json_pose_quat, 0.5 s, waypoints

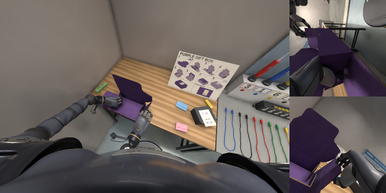R 323 27 146, 66 -25 -71, 66 -25 71, 39, tips 10 21 124, 21 75 125, 3 75 125, -13 75 122, -27 77 109. L 481 242 22, 69 -30 -66, 41 91 0, 0, tips 15 -36 124, 21 -50 125, 4 -47 123, -13 -47 122, -28 -49 110. Base. Head 5 59. Camera 114 3 723, 52 5 -85, 9 -100 0
{"right": {"position": [0.323, 0.027, 0.146], "rotation": [0.314, 0.759, 0.527, 0.219], "gripper": 0.039, "thumb": [0.010, 0.021, 0.124], "index": [0.021, 0.075, 0.125], "middle": [0.003, 0.075, 0.125], "ring": [-0.013, 0.075, 0.122], "little": [-0.027, 0.077, 0.109]}, "left": {"position": [0.481, 0.242, 0.022], "rotation": [0.403, 0.190, 0.891, -0.084], "gripper": 0.000, "thumb": [0.015, -0.036, 0.124], "index": [0.021, -0.050, 0.125], "middle": [0.004, -0.047, 0.123], "ring": [-0.013, -0.047, 0.122], "little": [-0.028, -0.049, 0.110]}, "base": [0.000, 0.000, 0.000], "head": [0.087, 1.027]}

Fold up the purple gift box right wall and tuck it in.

{"right": {"position": [0.336, 0.046, 0.145], "rotation": [0.290, 0.768, 0.535, 0.199], "gripper": 0.049, "thumb": [0.022, 0.014, 0.124], "index": [0.021, 0.079, 0.125], "middle": [0.005, 0.080, 0.125], "ring": [-0.013, 0.079, 0.122], "little": [-0.027, 0.082, 0.109]}, "left": {"position": [0.479, 0.241, 0.014], "rotation": [0.404, 0.192, 0.890, -0.089], "thumb": [0.018, -0.059, 0.114], "index": [0.020, -0.037, 0.120], "middle": [0.004, -0.045, 0.122], "ring": [-0.013, -0.048, 0.122]}, "base": [0.000, 0.000, 0.001]}
